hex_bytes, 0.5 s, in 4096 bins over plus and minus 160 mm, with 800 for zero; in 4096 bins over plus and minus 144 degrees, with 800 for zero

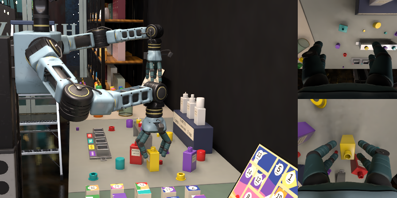R 23 459 1373, 0 100 0, -96 0 -28, 49, tips 19 -33 131, 19 33 131, -19 33 131, -19 -33 131. L 27 265 1904, 0 100 0, 18 0 -98, 112, tips 19 66 131, 19 -66 131, -19 -66 131, -19 66 131. Base. Camera 523, 0 19 98, 100 -2 0

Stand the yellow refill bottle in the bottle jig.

7FE7FE8067FE806807B898008658018007A08018007A0801800862801800800800800800800000800800800800800800800800800800800800800800800
